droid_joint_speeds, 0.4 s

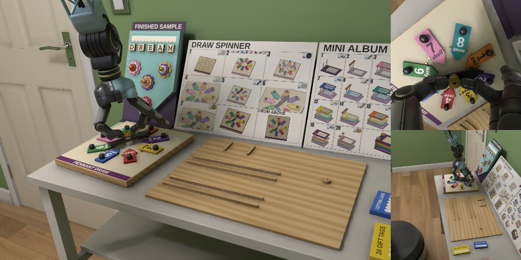R joints -2 52 -1 106 -12 17 61, 714 -7 59, 9 -8 -99, 66 -74 11, 22, tips 0 -26 158, 30 105 171, 0 19 159, -30 114 166. Torso joints 636. Camera -135 -589 495, 84 36 -40, 36 -93 -8

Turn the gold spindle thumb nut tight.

[-0.36, 0.09, -0.46, -0.15, 0.92, 0.34, 1.36, 0.95, 0.000, 0.000, 0.000, 0.000, 0.000, 0.000, 0.000, 0.000, 0.000, 0.000, 0.000, 0.000, 0.000]
